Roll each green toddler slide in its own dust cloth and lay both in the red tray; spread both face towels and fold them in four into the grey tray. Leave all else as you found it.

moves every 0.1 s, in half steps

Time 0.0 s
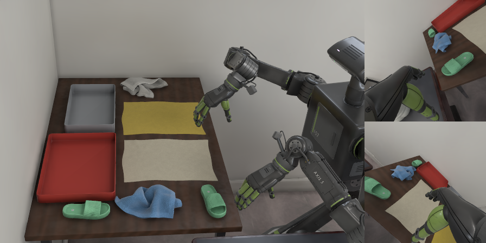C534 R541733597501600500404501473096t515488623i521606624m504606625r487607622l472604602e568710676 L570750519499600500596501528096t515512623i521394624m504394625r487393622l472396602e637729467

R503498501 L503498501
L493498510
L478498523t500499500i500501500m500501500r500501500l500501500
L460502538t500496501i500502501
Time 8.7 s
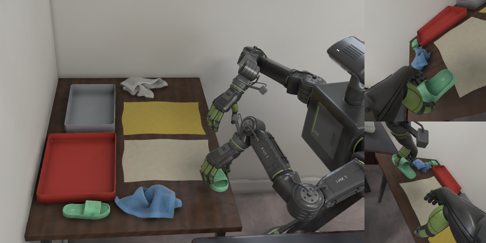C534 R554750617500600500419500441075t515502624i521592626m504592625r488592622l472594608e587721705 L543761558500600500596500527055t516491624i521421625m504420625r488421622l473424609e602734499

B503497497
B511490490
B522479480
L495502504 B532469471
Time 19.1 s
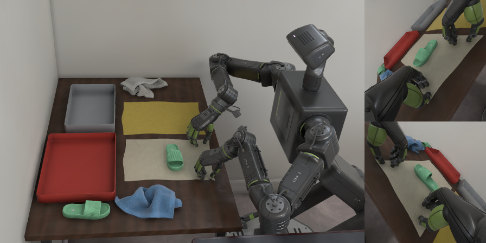C534 R534780628497600498412496453026t515528624i521569625m504569625r488570622l472571609e556737718 L540779581497600501596503472016t515467623i521436625m504434625r487438622l472436609e582746499

Rt500495501 Lt500507502i500496501m500498501r500496500l500496500
Rt500495501 Lt500507501i500496500r500494500l500494500
Rt500494501 Lt500507501i500497500
Lt500507501r500497500
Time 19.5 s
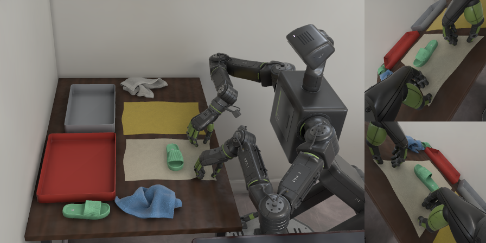C534 R534780628497600498412496453027t515526624i521568625m504568626r488569622l472571609e556737718 L539779581497600501596503472023t515471624i521432625m504433625r487432622l472430609e582746499

Rt500497501i500501500r500497500l501497500 Lt499505501i500501501m500501500r500501500l500501500
Rt500504500i500498500m500498500r500494500l501494500 Lr500501500l500501500
R502502499t500501500r500499500l500499500 Lt500499500i500501500r500505500l500505500
Rt500506499i500497500m500497499r500496500l500496500 Lt500492499i500503499m500503499r500505500l500505500
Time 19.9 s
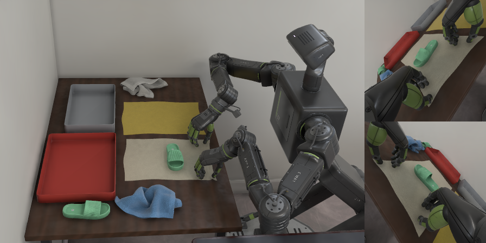C534 R534780628497600498412496453024t515528624i521567625m504567626r488566622l472568610e556737718 L540779581497600501596503472023t515472624i521433625m504434625r487435622l472433609e582746499

Rt500499500i500499500m500500499r500502500l500502500 Lt500494499i500501499m500502499
Ri500501500m500499500r500498500l500498500 Lt500494499i500501499r500502500l500502500
Rt500502500i500498500m500499500r500497500l500497500 L500500500t500504501i500500501m500500501r500497500l500497500
Rt501509498i500495499m500497500 L498500501t500506502i500500501
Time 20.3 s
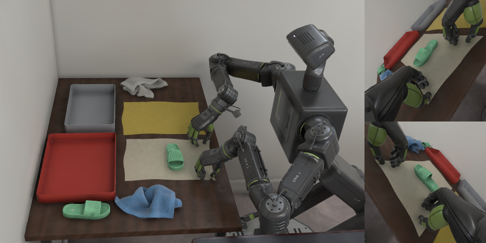C534 R534780628497600499412496453021t515530624i521565625m504565625r488563622l472565610e556738718 L539779581497600501596503472017t515467623i521435625m504435625r487436622l472434609e582746499

Rt501515496i500492498m500496499 Lt500507502
R500500500t499497501i500501500m500501500r500503500l500504500 Lt500507501
Ri500504501
Rt499492503m500501501r500499500l500499500 Lt500501501i500501500m500501500r500505500l500505500
